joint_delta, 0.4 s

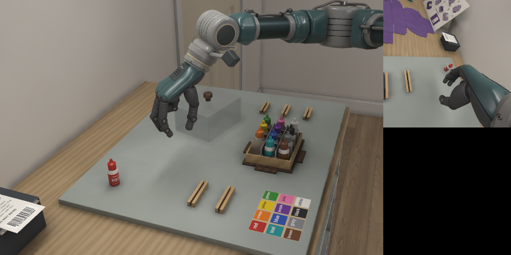R joints 78 42 -75 94 79 -61 5, 606 -68 129, 0 0 -100, 70 71 0, 33, tips 15 23 125, 24 71 126, 6 71 125, -10 40 66, -21 40 60. Torso joints 634. Base. Camera 222 691 596, 37 -79 -48, -92 -40 -5

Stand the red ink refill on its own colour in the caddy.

R532340487285516510433499t500500500i500500500m500499500r500500500l499500499 T499 B500500500
